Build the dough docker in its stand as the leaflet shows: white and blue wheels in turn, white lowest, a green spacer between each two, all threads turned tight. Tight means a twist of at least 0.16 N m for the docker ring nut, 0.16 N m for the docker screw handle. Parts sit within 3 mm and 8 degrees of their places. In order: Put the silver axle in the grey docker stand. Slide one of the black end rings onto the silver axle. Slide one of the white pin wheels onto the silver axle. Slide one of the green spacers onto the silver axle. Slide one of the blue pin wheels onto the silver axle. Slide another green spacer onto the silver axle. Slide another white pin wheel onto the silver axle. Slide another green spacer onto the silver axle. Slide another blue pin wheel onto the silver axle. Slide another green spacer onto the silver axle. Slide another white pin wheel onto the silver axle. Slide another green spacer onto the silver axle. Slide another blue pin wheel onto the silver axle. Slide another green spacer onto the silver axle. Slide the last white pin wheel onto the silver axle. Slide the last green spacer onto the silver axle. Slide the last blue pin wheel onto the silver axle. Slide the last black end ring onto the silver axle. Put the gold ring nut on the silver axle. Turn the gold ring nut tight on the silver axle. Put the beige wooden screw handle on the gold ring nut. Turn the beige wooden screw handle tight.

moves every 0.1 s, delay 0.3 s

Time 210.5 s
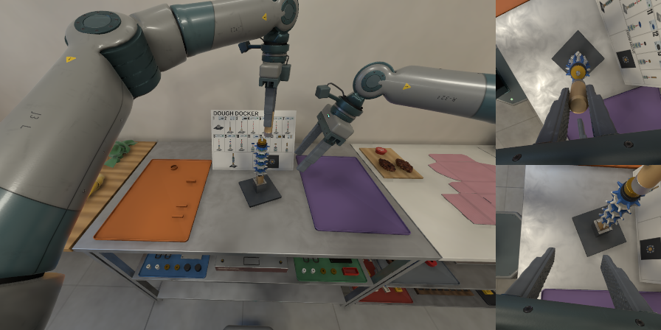C541 R535588355458591507515500599074e631531299 L512565377500600500527500596026e441512330 E501540

hold
hold
hold
L497498499
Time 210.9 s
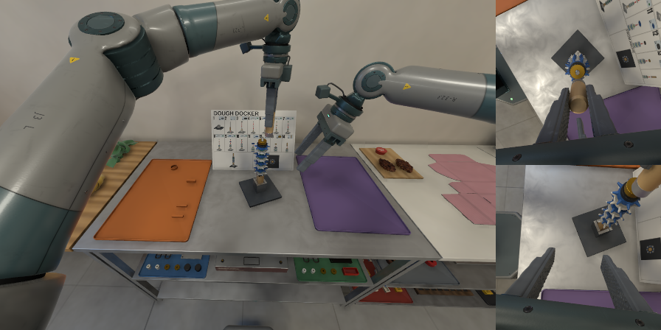C541 R535588355458591507515500599074e631531299 L512565377500600500528500596026e442513330 E501540

L496498499
hold
hold
hold
hold
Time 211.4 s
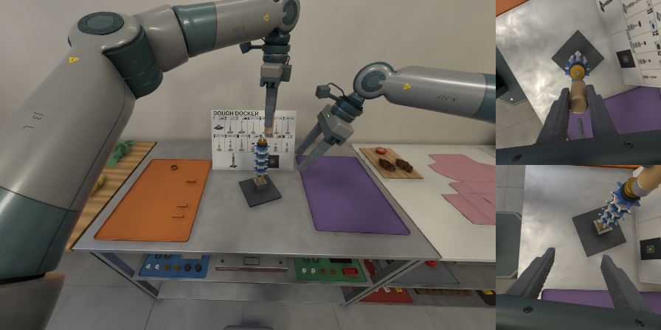C541 R535588355458591507515500599074e631531299 L512565377500600500528500596026e441513330 E501540

L498499499
L496500499
L493500500
L491501501
L490501502
L490501502
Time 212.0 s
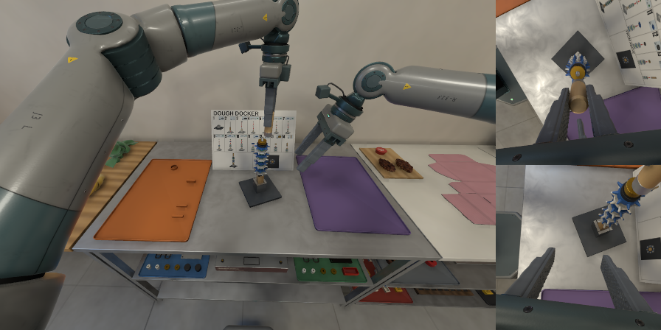C541 R535588355458591507515500599074e631531299 L511565377500600500528500596026e441513330 E501540

L491500501
L493500501
hold
L498499499
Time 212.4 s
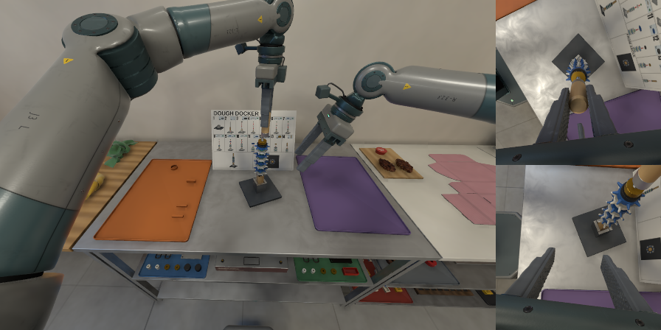C541 R535588355458591507515500599074e631531299 L508566378500600500528500596026e438513330 E501540

hold
hold
hold
hold
L498500499
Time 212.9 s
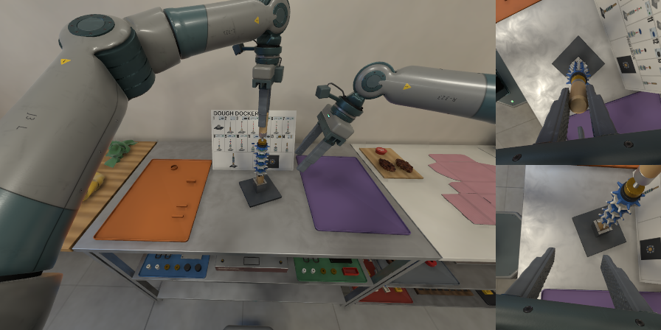C541 R536588355458591507515500599074e631531299 L507566378500600500528500596026e438513331 E501540

L498502499
L498504499
L498505498
L498506498
L498506498
L498505499
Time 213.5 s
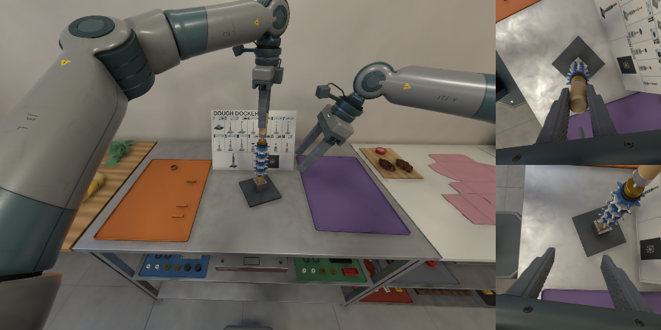C541 R536588355458591507515500599074e631531299 L507568378500600500528500596026e437514331 E501540

L499504499
hold
hold
L498499498
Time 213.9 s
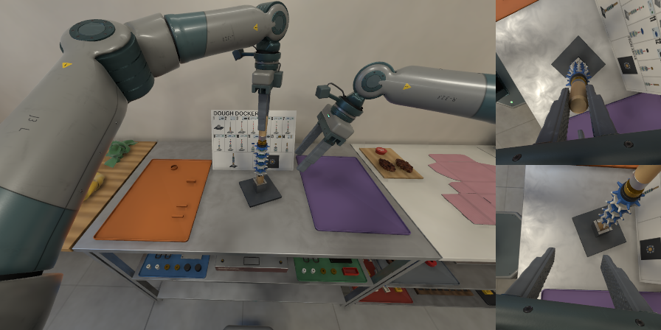C541 R536588355458591507515500599074e631531299 L507570378500600500528500596026e437515331 E501540

hold
L498499499
hold
hold
hold
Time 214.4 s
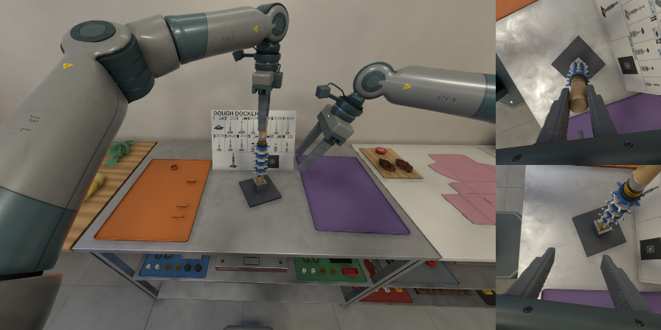C541 R536588355458591507515500599074e631531299 L507570378500600500528500596026e436515331 E501540

L499499499501511500500
L499499499501525500500
L499499499501543500500
L498499499501557500500
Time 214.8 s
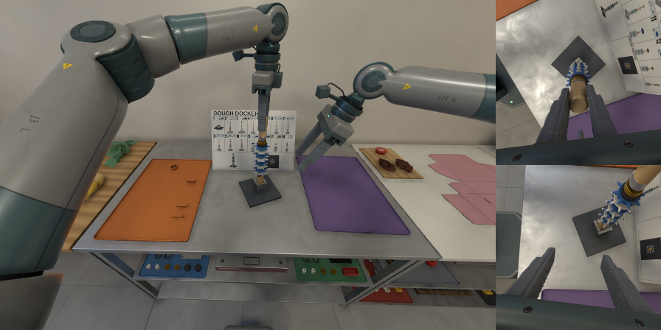C541 R536588355458591507515500599074e631531299 L507570378500600500530500595026e436515331 E501540

L498499499500565500500
L498499499500569500500
L499499498501570501500
L499499498501570501500
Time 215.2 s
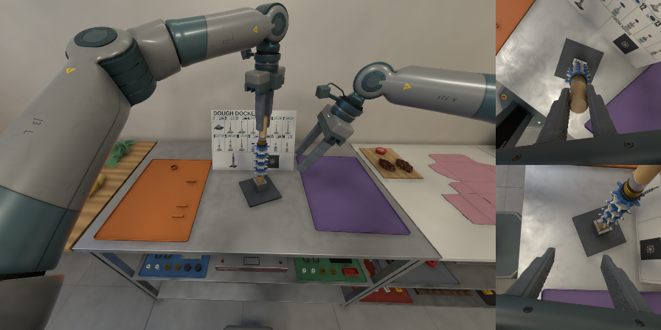C541 R536588355458591507515500599074e631531299 L507570378500600500579500561026e436518332 E501540

L499499498501570501500
L498499499500570501500
L498499499500570501500
L498499499500570501500
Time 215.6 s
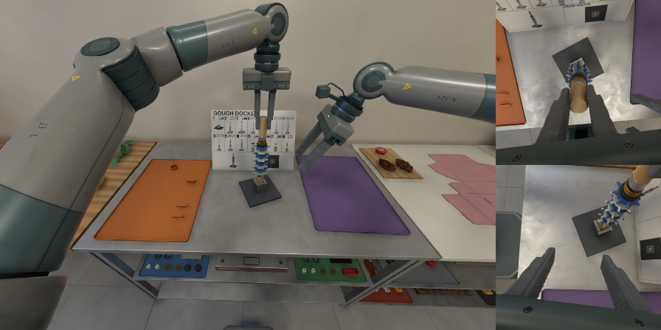C541 R535588355458591507515500599074e631531299 L507570378500600501599500483026e436521334 E501540

L498499498501570501500
L498499498501570501500
L498499499501570501500
L498499499501570502500
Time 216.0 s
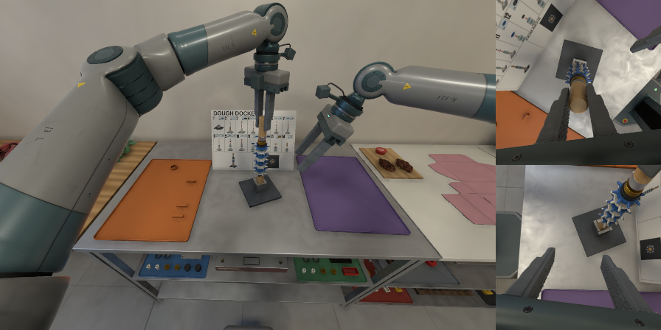C541 R535588355458591507515500599074e631531299 L507570378501600500553500415026e436524335 E501540

L498499499501570502500
L498499499501570502500
L498499499501570501500
L498499499501570501500
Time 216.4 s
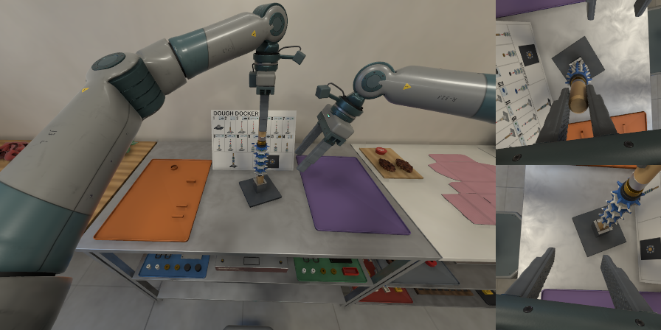C541 R535588355458591507515500599074e631531299 L507570378501600500473500404026e436526335 E501540

L498499499501570501500
L498499499501570501500
L499499499501570501500
L499499499501568501500
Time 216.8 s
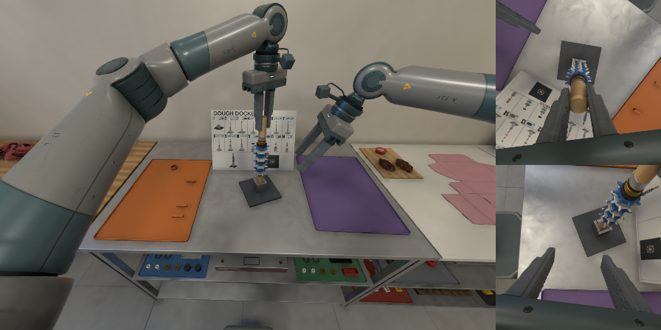C541 R535588355458591507515500599074e631531299 L507570378501600500410501456026e437528336 E501540

L499499499501559501500e502495498
L499499499501546501500e501487496
L498499499501528501500
hold
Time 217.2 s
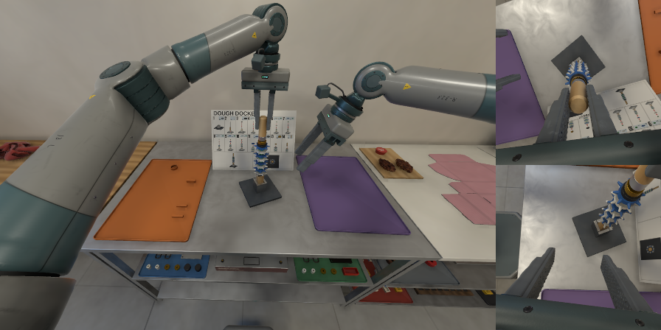C541 R535588355458591507515500599074e631531299 L507570378501600500406501534026e437529336 E501540

hold
hold
hold
L498499499501500500511
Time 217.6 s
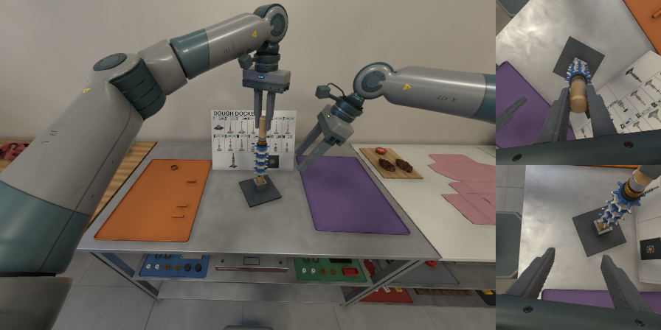C541 R536588355458591507515500599074e631531299 L507570378501600500417501555026e437526335 E501540

hold
hold
hold
L499499498500498501500
L500499498500489500500e503490497
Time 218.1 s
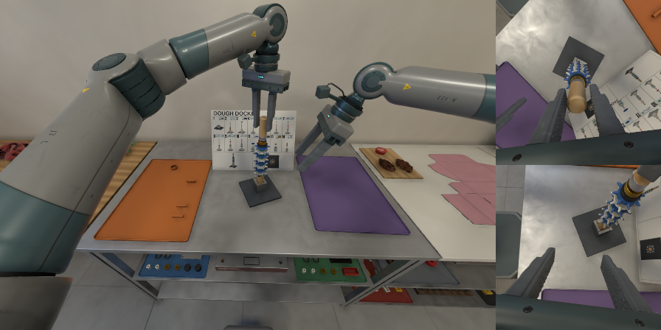C541 R536588355458591507515500599074e631531299 L507570378501600500417500555037e436526335 E501540

L499499498500476500500
L498499499500459500500e501486495
L498499499500445499500
L499499499500436499500
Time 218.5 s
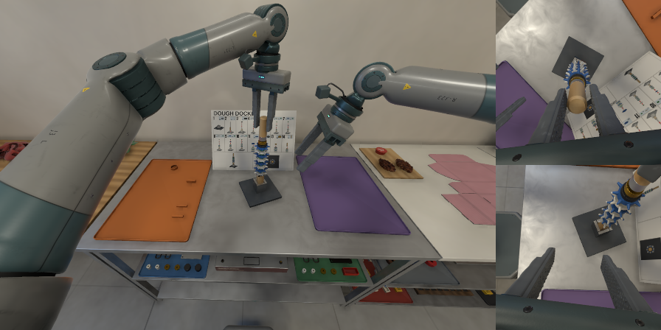C541 R536588355458591507515500599074e631531299 L507570378500600500413500549037e436523334 E501540

L499498499500432499500
L499499498500431500500
L499499498500431500500
L499499498500431499500
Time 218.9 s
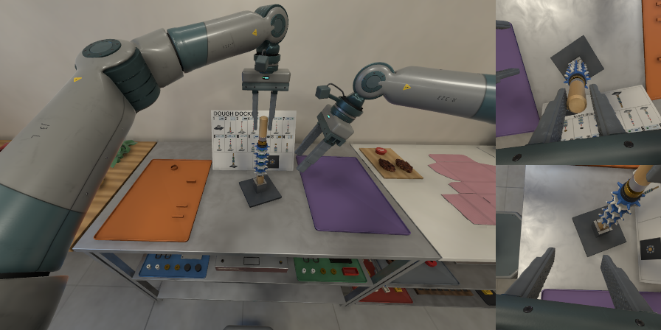C541 R536588355458591507515500599074e631531299 L507570378500600500401500487037e436520333 E501540

L499499499501432499500
L498499499500432499500e503490496
L499499498500432499500
L498498499500431500500
